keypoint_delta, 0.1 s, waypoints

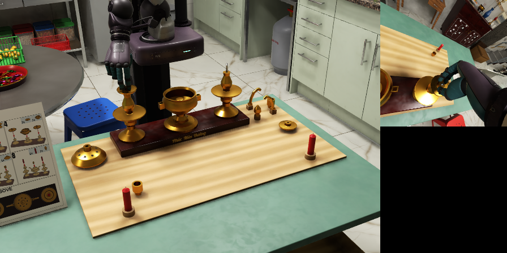R -216 580 1271, 0 100 0, -3 0 -100, 12, tips 15 33 124, 24 59 126, 6 61 125, -10 43 56, -22 42 51. Base. Camera 809, -1 50 86, 100 3 0

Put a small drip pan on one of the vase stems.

R501498501499501487500501511t501503499i500498499m500499499r500499500l501499500
